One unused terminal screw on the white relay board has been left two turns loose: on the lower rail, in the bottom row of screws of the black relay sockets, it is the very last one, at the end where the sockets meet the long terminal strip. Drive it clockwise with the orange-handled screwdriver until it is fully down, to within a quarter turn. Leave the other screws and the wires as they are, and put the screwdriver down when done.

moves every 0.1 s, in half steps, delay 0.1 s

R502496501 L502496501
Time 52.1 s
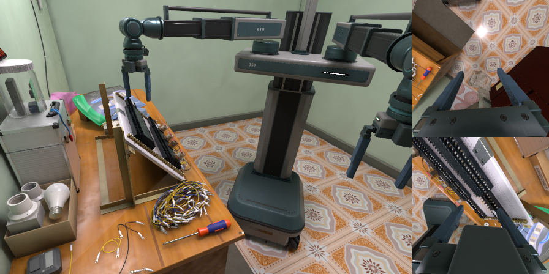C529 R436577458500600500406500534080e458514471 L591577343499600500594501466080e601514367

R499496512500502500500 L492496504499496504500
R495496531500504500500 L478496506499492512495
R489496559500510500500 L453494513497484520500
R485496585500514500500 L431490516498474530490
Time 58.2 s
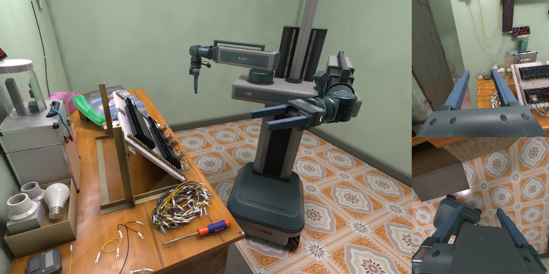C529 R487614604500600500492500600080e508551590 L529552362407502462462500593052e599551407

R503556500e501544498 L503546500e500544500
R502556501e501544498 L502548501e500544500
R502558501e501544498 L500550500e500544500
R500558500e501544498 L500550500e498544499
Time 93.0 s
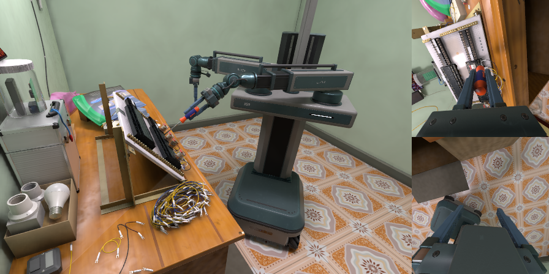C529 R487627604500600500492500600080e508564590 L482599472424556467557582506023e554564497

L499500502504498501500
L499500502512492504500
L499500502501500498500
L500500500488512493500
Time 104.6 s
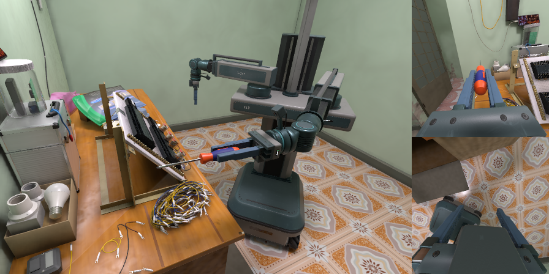C529 R487633604500600500492500600080e508569590 L506570354407500462462500593023e578569398

R502554501e500546500 L502554501e500546500
R502558501e500546500 L502554501e500546500
R500554500e500544500 L502548501e500544500
R503556500e500544500 L502548501e500544500
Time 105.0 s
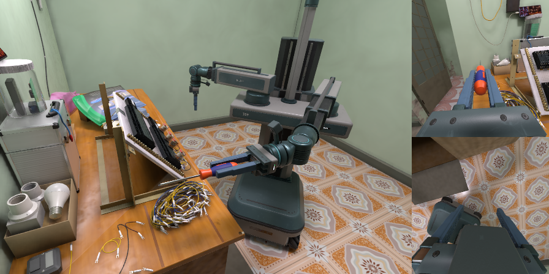C529 R487643604500600500492500600080e508579590 L506581354407502462462500593023e578579398

R502556501e500546500 L502548501e500546500
R502556501e500546500 L503546500e500546500
R500554500e500544500 L503546500e500544500
R501554498e500546500 L503546500e500546500
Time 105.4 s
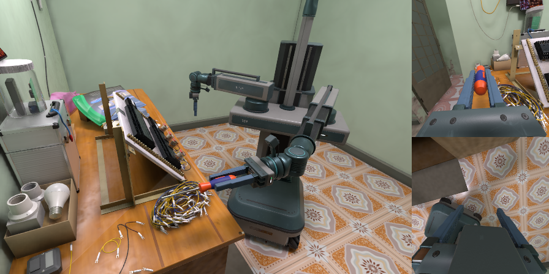C529 R487653604500600500492500600080e508589590 L506591354407502462462500593023e578589398

R502558501e500546500 L502550501e500546500
R502558501e500546500 L502550501e500546500
R502556501e500544500 L502548501e500544500
R501556498e500546500 L502546501e500546500
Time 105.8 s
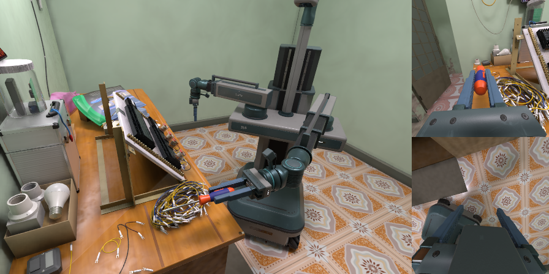C529 R487663604500600500492500600080e508599590 L506602354407502462462500593023e578599398

R500558500e500544500 L502546501e500544500
R502554501e500544500 L502546501e500544500
R502554501e500544500 L503546500e500544500
R503556500e500546500 L503548500e501546498
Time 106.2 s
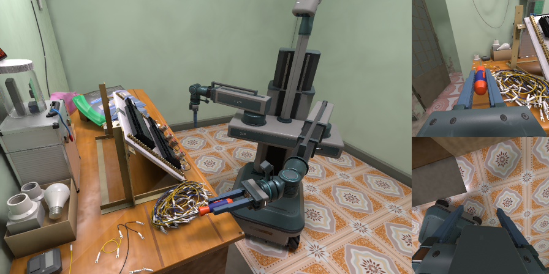C529 R487673604500600500492500600080e508609590 L506611354407502462462500593023e578609398

R500556500e500544500 L501546498e500544500
R500554500e500544500 L500546500e500544500
R500554500e500546500 L502544501e500546500
R502548501e500546500 L502540501e500546500
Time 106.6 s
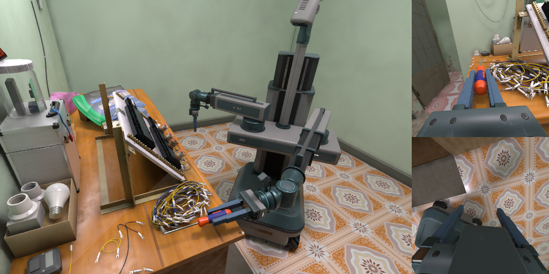C529 R487683604500600500492500600080e508619590 L506621354407502462462500593023e578619398

R502538501e500540500 L502530501e500540500
R502524501e500528500 L502520501e500528500
R501510498e500512500 L502508501e500512500
hold
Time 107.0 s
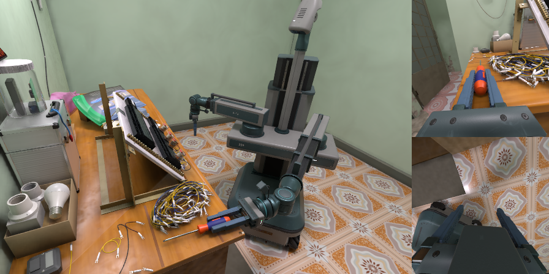C529 R487690604500600500492500600080e508627590 L506628354407500462462500593023e578627398

hold
R502498501
hold
hold
L503498500500500500520
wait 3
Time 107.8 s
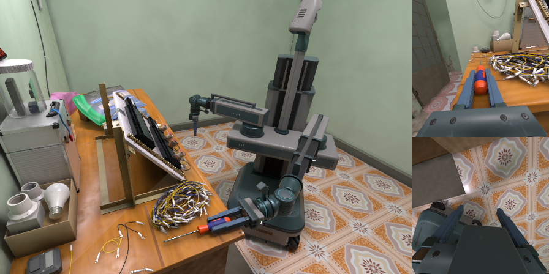C529 R487690604500600500492500600080e508627590 L506628354407500462462500593023e578627398

hold
hold
L509498504
L525498511
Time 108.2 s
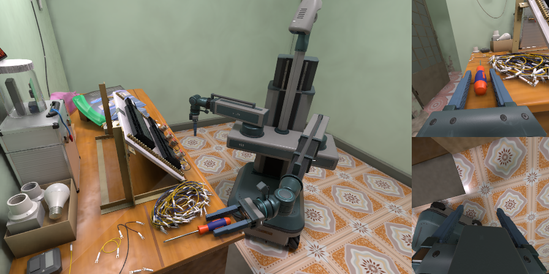C529 R487690604500600500492500600080e508627590 L506628354407500462462500593043e578627398

L546496519
L567496527
L581498535500500500537
L587498537
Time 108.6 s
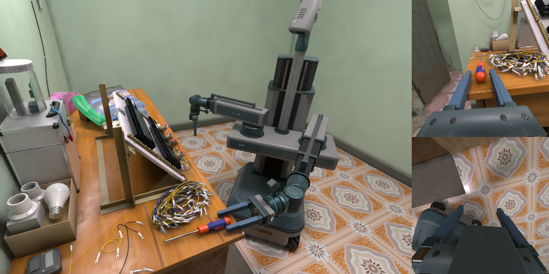C529 R487690604500600500492500600080e508627590 L517628358407500462462500593043e586627402

L578498532
L562498523
L538498516
L517498507
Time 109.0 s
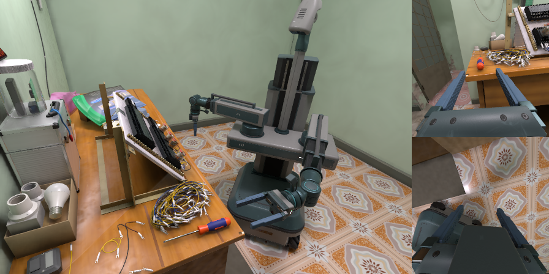C529 R487690604500600500492500600080e508627590 L532628364407500462462500593079e600627410

hold
hold
hold
hold
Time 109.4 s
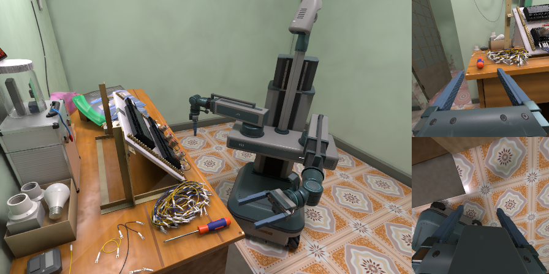C529 R487690604500600500492500600080e508627590 L533628365407500462462500593080e602627411

hold
hold
hold
hold
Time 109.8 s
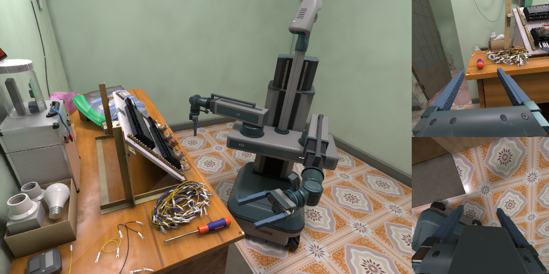C529 R487690604500600500492500600080e508627590 L533628365407500462462500593080e602627411

done
